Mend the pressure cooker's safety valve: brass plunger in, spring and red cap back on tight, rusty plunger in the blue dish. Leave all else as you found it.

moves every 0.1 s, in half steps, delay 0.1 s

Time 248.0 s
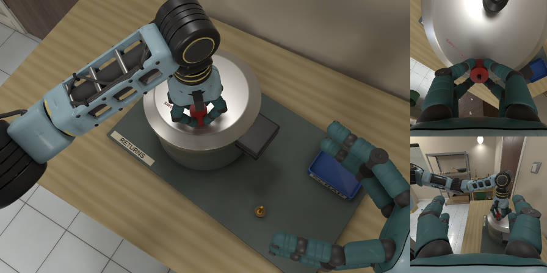C566 R522593277414507551551504586112t519434631i519566631m481566631r481434631e542637196 L489649329500600500598500519012t519515631i519487631m481490632r481513632e425612291

Lm500506500r500501500
Lm500506500
Lt500495498i500507497m500507496r500491497
Lt500490496i500514494m500513493r500485494
Lt500487494i500518491m500518489r500480491
Lt500489495m500517491
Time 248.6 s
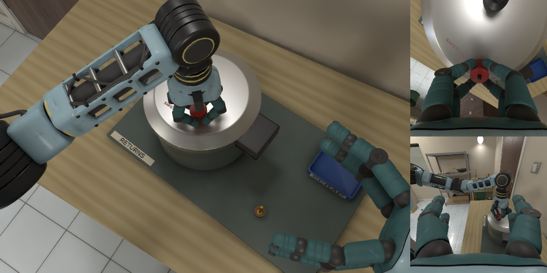C566 R522593277414507551551504586112t519434631i519566631m481566631r481434631e542637196 L489650329500600500598500519005t519511630i519490630m481493631r481509630e425612291

Lr500484492
Lt499491497i500515493
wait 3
Lt499493497i500513494m500513493r500487494
Lt499497498i500508496m500507495r500492496
Lt499502500i500499500m500497499r500501499
Lt499506501i500493501m500490500r500508500
Lt499506501i500493501m500490501r500508501
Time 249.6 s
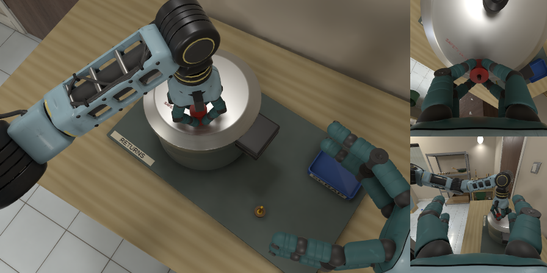C566 R522593277414507551551504586112t519434631i519566631m481566631r481434631e542637196 L489650329500600500598500519010t519514630i519487630m481489630r481512630e425612291

Lt500506501i500493501m500490501r500508501
Lm500495501r500504501
Lt500501500i500499500m500499500r500501500
Lt500499500
hold
Lt500496500i500505500m500505500r500495500
Lt500496500
